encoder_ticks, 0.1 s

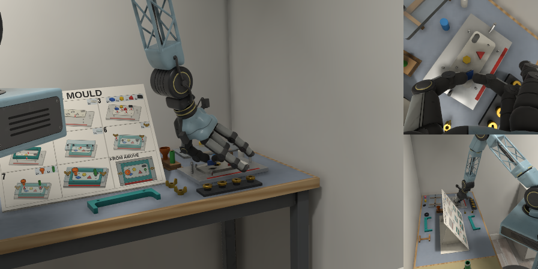R joints 7 50 -2 114 18 -15 73, 762 -132 848, 48 -17 -86, -18 -98 9, 9, tips 0 -19 158, 30 109 168, 0 13 160, -30 114 166. Torso joints 591. Camera -428 -617 1198, 90 39 -21, 39 -92 -5
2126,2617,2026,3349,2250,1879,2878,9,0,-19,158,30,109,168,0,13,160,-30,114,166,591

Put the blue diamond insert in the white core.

2127,2620,2026,3348,2250,1878,2879,0,0,-17,157,30,109,168,0,10,158,-30,116,164,591
